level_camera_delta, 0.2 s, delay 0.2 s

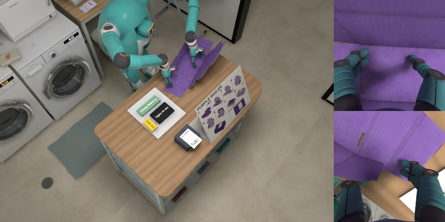R -43 1666 1166, 16 99 0, 13 -2 -99, 50, tips 0 -34 146, 12 33 147, -12 32 147. L 169 1675 1335, 29 95 -12, -47 3 -88, 90, tips 0 53 145, 12 -53 146, -12 -55 145. Base. Camera 2575, -3 87 48, 100 4 0

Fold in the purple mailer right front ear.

R535499501515502511501t500500500i500500500m500500500 L501511502500500501501t500502501i500500500m500504503 B500500500
